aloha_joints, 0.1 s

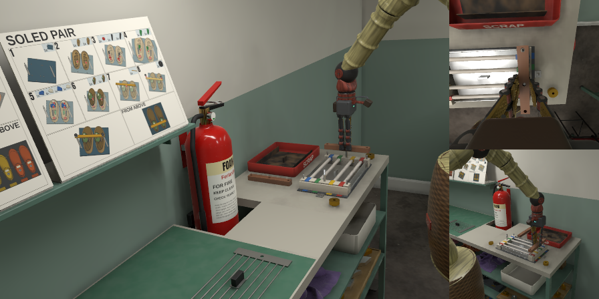R joints 43 9 46 84 0 40 -25, 429 -376 89, 0 -1 -100, -31 -95 1, 23. Torso joints 210. Base. Camera 462 1263 645, 25 -91 -32, -97 -23 -9
[0.754, 0.155, 0.808, 1.471, -0.009, 0.697, -0.436, 0.18, 0.210, 0.000, 0.000, 0.000]

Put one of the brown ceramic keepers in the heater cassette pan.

[0.754, 0.162, 0.812, 1.469, -0.008, 0.689, -0.437, 0.00, 0.211, 0.000, 0.000, 0.000]
